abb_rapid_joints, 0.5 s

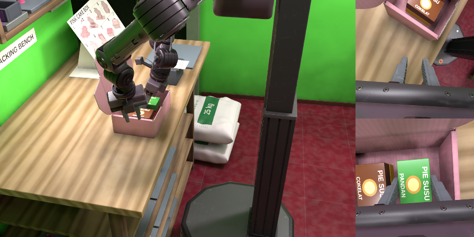R joints 41 13 -93 85 -41 -65 133, 384 39 888, 41 -1 -91, -2 -100 0, 56. L joints 81 73 -122 109 -42 2 56, 356 272 977, 0 -34 -94, -91 -40 15, 27. Torso joints 945. Base. Camera -37 1271 1710, 19 -80 -57, -97 -22 -2
T_ROB_R: MoveAbsJ [40.9,13.3,-93.3,84.6,-40.9,-65.3,132.6], vmax, fine, tool0;
T_ROB_R: g_MoveTo 56.4;
T_ROB_L: MoveAbsJ [81.5,72.7,-121.7,109.4,-41.8,2.1,56.2], vmax, fine, tool0;
T_ROB_L: g_MoveTo 27.0;
Set_torso [945.3];
Set_base [0.0,0.0,0.0];

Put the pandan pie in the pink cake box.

T_ROB_R: MoveAbsJ [41.1,13.3,-93.9,84.4,-40.1,-65.0,132.4], vmax, fine, tool0;
T_ROB_R: g_MoveTo 67.4;
